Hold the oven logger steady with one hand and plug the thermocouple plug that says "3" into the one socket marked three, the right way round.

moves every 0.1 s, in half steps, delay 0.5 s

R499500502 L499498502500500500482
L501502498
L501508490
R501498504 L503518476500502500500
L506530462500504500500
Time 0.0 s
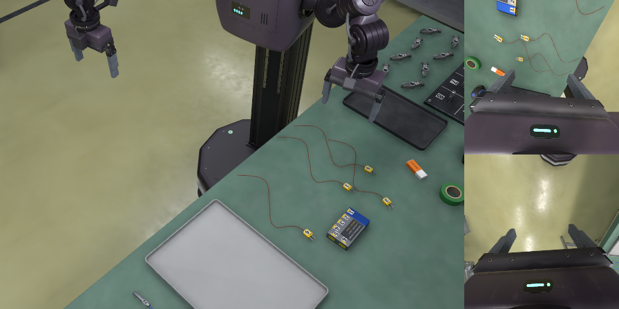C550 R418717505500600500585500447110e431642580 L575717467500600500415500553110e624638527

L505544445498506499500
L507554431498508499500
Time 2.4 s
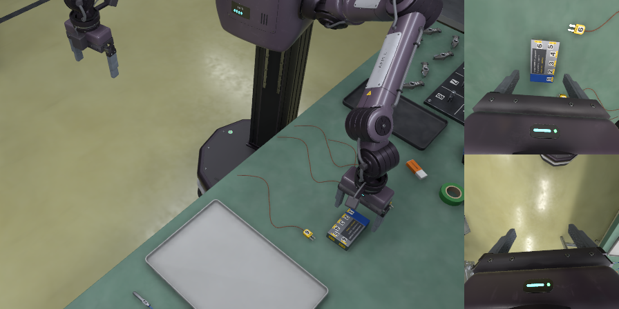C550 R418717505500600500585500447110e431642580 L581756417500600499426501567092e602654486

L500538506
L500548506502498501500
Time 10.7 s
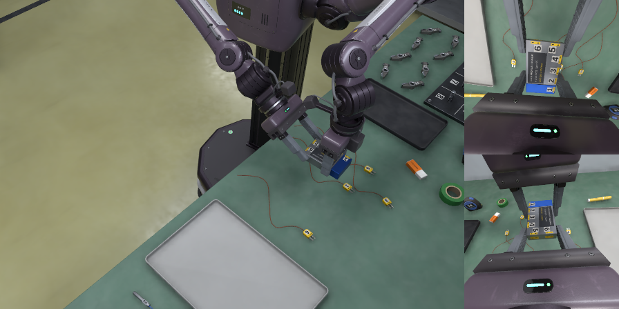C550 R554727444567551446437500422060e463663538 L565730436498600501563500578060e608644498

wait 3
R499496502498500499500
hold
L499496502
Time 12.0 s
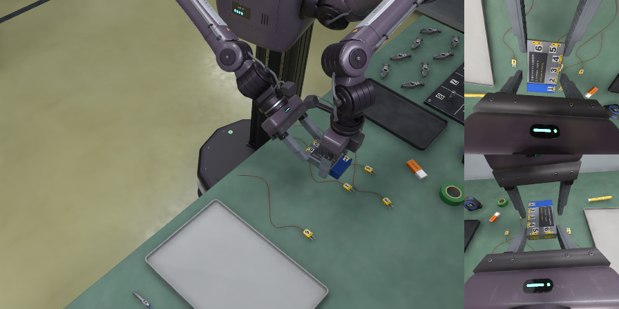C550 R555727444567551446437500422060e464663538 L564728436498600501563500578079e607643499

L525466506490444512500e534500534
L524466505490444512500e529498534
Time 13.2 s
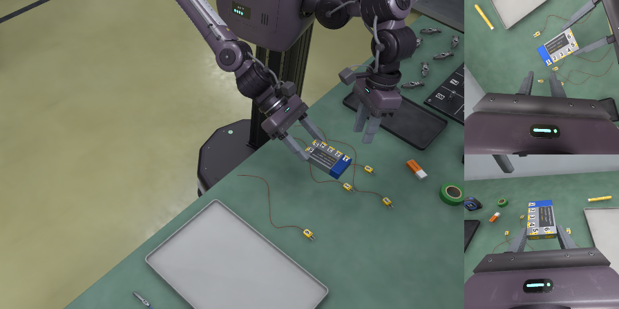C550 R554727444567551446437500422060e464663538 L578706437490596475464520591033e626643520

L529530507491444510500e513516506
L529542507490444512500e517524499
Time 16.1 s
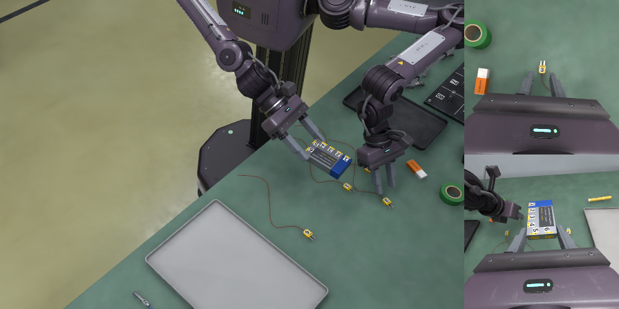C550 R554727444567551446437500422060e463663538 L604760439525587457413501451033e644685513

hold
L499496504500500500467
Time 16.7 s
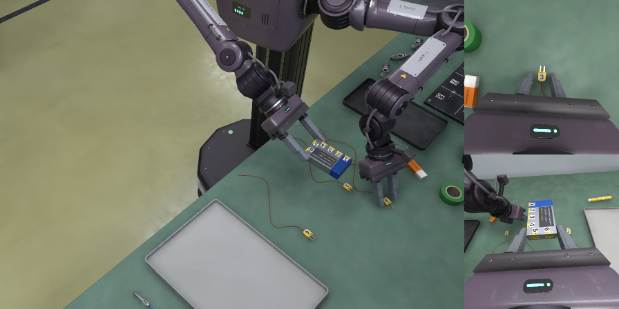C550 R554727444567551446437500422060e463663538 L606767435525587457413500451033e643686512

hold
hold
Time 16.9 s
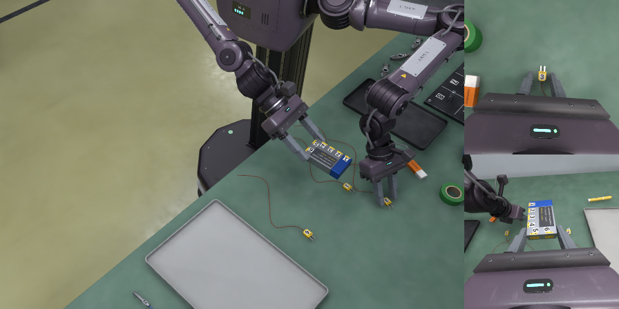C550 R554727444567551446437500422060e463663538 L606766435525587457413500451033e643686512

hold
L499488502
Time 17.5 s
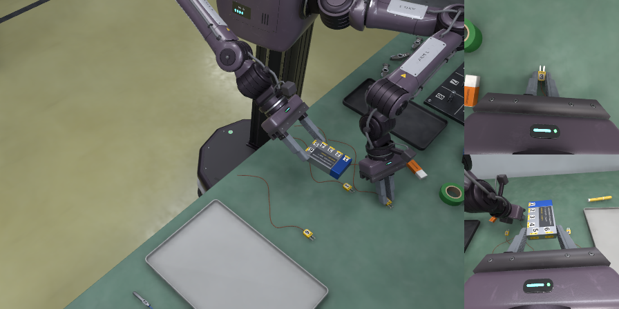C550 R555727444567551446437500422060e463663538 L606766435525587457413500451015e643686512

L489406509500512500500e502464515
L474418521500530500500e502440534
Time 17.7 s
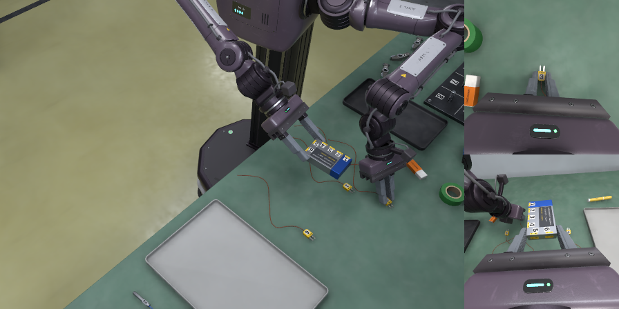C550 R555727444567551446437500422060e463663538 L606766435525587457413500451015e643686512

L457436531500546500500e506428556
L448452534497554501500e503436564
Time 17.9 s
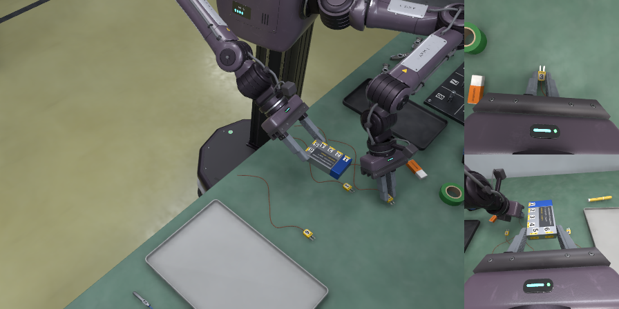C550 R555727444567551446437500422060e463663538 L606759436524587457413500451015e644685513

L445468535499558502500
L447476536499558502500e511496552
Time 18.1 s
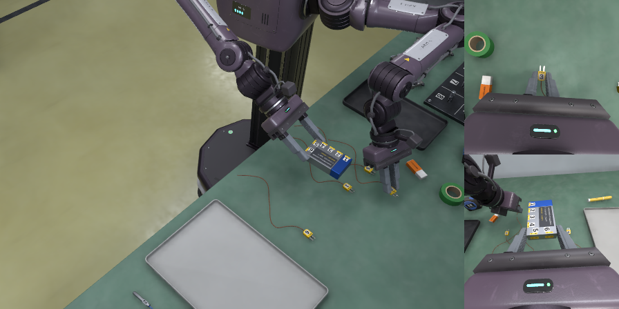C550 R555727444567551446437500422060e463663538 L605749436523587456412499453016e644681515

L446478538499558502500e513510546
L446476540499558502500
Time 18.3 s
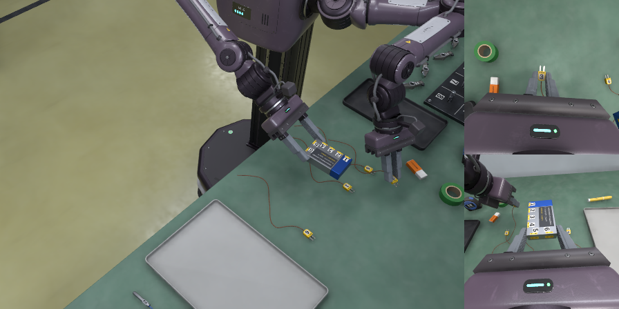C550 R554727444567551446437500422060e463663538 L602741438517587453406500465015e644673521

L448474540499558502500
L448474540499556502500
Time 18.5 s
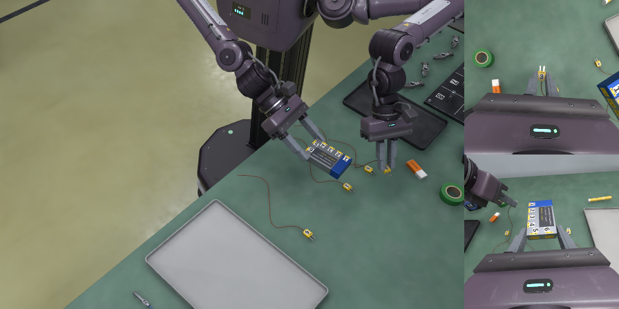C550 R554727444567551446437500422060e463663538 L598738441510587451402500480015e645670525

L448476538499552502500
L453482517499540502500
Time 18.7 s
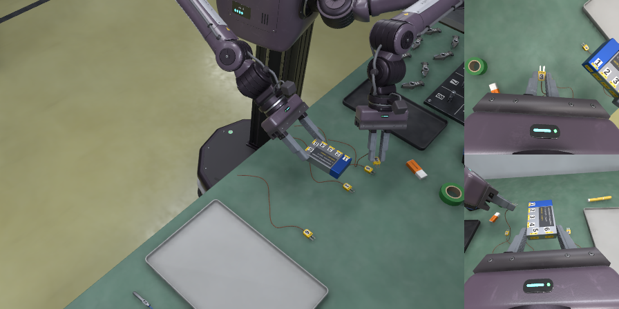C550 R554727444567551446437500422060e463663538 L590734446495587450400499508015e646669534

L454490492499526502500
L464494480502512501500
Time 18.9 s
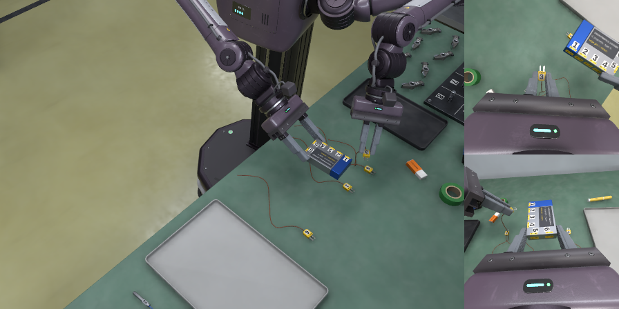C550 R555727444567551446437500422060e464663538 L586733449487586451403499524015e647670536

L478498483
L490498491
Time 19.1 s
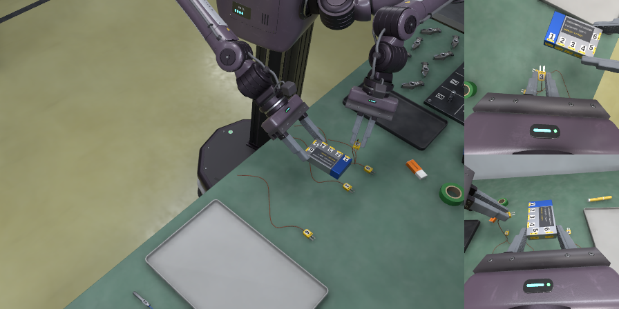C550 R555727444567551446437500422060e463663538 L579729454474586456413499549015e647671540

hold
hold
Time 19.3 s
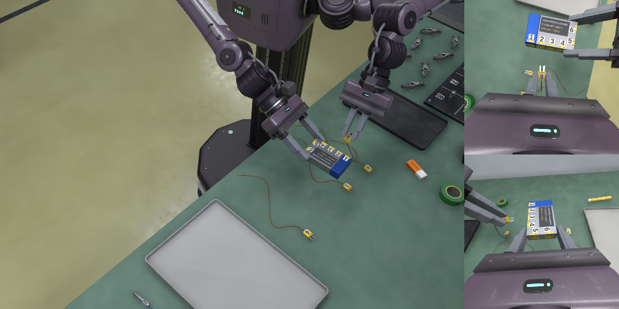C550 R554727444567551446437500422060e463663538 L575728455469586459419498559015e647671539

hold
hold
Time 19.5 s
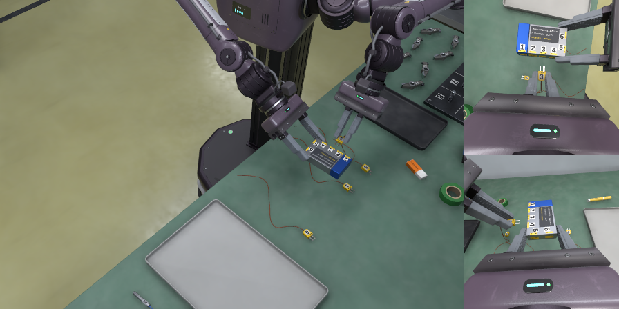C550 R554727444567551446437500422060e464663538 L570728452466586462422497563015e646672531

L498498499501500498500
L496496499501502496500
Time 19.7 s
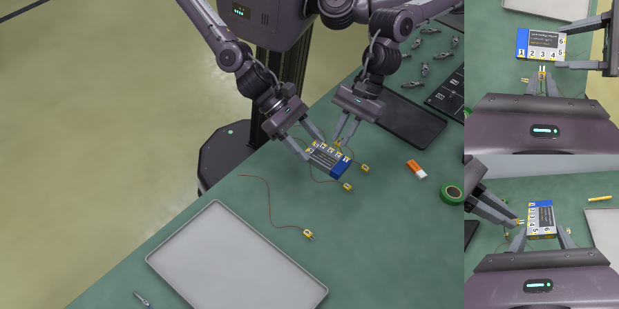C550 R554728444567551446437500422060e464663538 L569728451467586462422497563015e646672530

L496496499501502496500
L494496498501500498500
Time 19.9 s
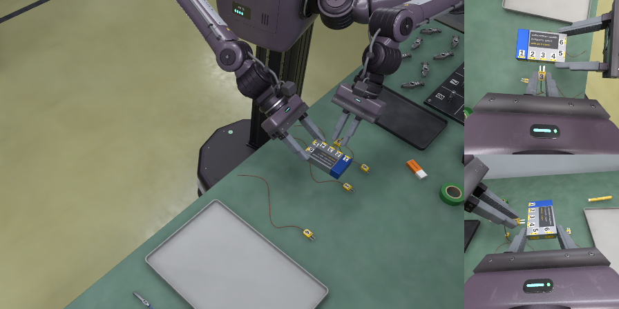C550 R555727444567551446437500422060e463663538 L570727451467586462422498563015e646672530

L495498496
L495498496
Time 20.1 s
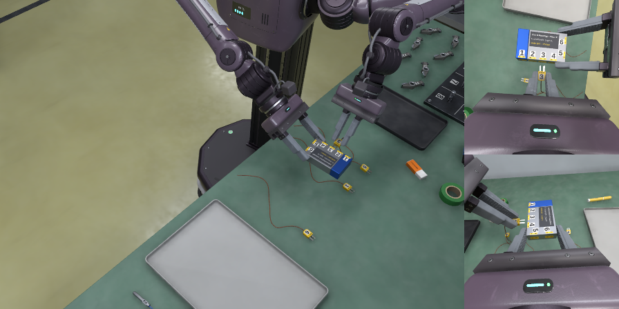C550 R554727444567551446437500422060e463663538 L570728451467586462422498563015e646672529

L495498496
R501496504 L494498498
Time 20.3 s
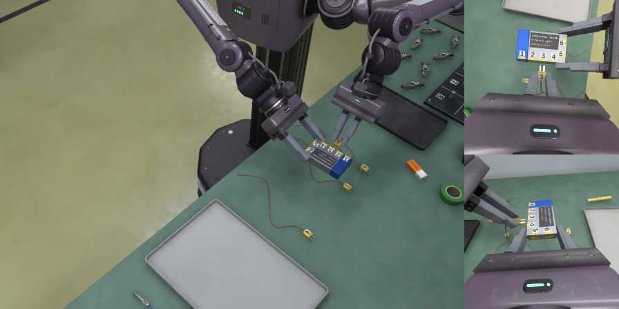C550 R554727444567551446437500422060e463663538 L569727450468587463423498563015e646672527

R502496507501496498500 L495496496
R505496510 L493498496
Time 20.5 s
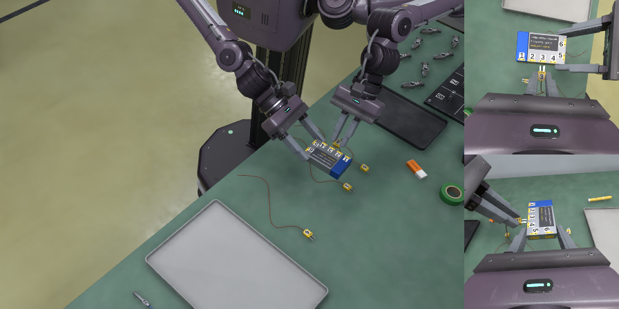C550 R554727444567551446437500422060e463663538 L569727450468587463423499563015e646673526

R505498512501494498500 L493498496
R508496513 L494498494
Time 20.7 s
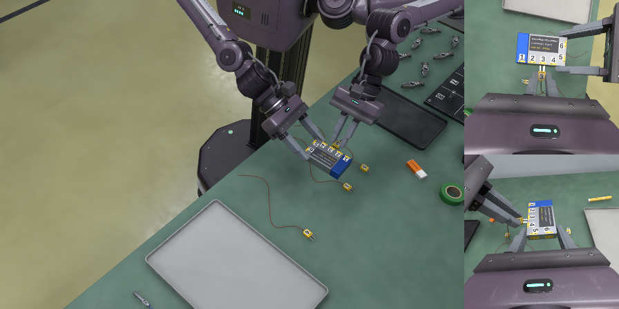C550 R554727444567551446437500422060e463663538 L568727449468587463422499563015e645673524

hold
hold
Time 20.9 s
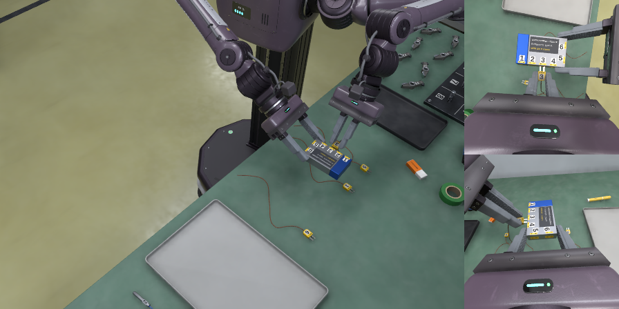C550 R554727444566551446437500423060e463663538 L568727449468587463423499563015e645673523

L496498499
hold
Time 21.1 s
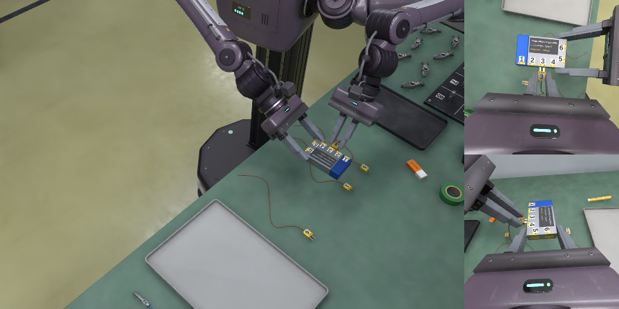C550 R554727444566552446437500422060e463663538 L567727448468588464423499563015e645674522

R508496515501492498500 L494498498
R511498518501490496500 L493498496
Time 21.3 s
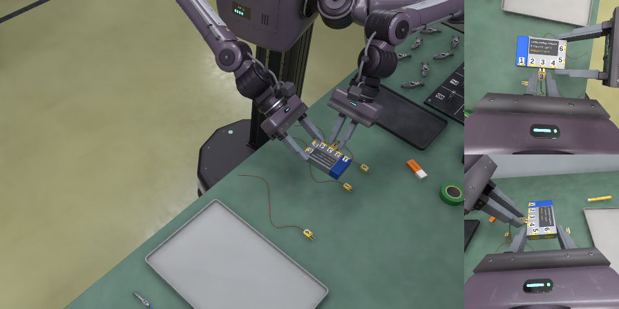C550 R554727444566552446437500422060e463663538 L567727448468588464423498563015e645674522

R514498521501488496500 L492498491
R518496524503486497500 L491498489
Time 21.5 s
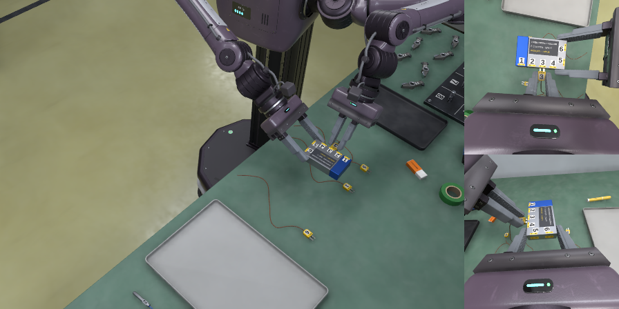C550 R554727444566552446437500422060e463663538 L567727448468588464423498563015e645674522

R521496527503484497500 L491498489
L493498489496502501500
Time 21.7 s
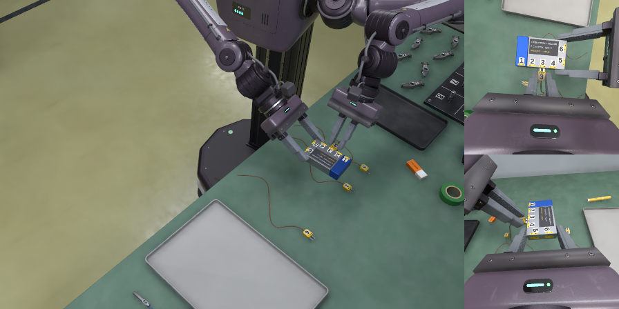C550 R554727444566552446437500422060e463663538 L567727448468588464423498563015e645674521

R519496527503486497500 L492498491495504503500
L494496492495498503500
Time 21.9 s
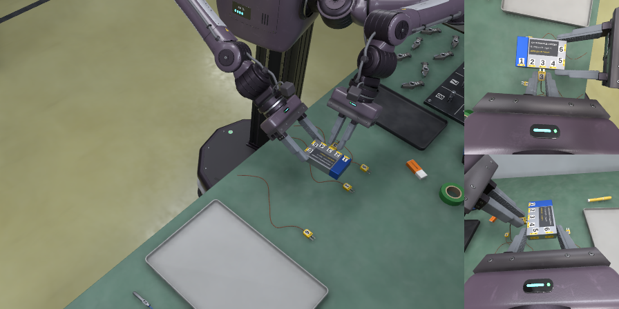C550 R554727444567551446437500422060e463664538 L567727448469588464423498563015e644675520

R518498524 L494496494496492501500
R514498521501490496500 L494498494
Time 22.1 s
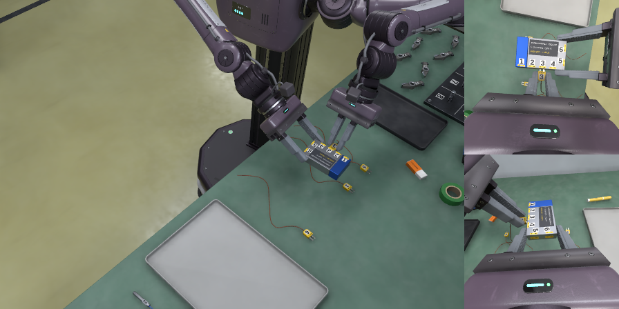C550 R554727444567551447438500422060e463664538 L566727447469588465423498563015e644675520

R510498516501494498500 L495498494495502503500
R507496511501498498500 L499498497
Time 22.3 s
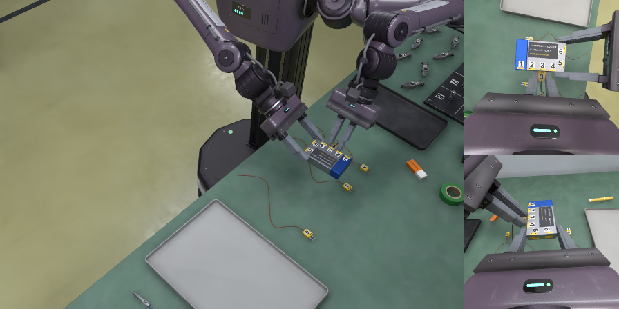C550 R554727444567552447438500421060e463663538 L566727447468588465423498564015e644675519

R504496508501500498500 L501496503
R500496506498500499500 L501498504
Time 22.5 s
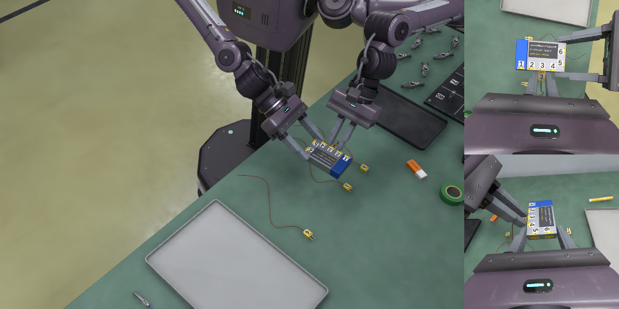C550 R554727444568551448439500421060e463664538 L566727447469588464422498562015e644675519

R499498504498502499500 L500498506
R497498501 L503498505498500499500
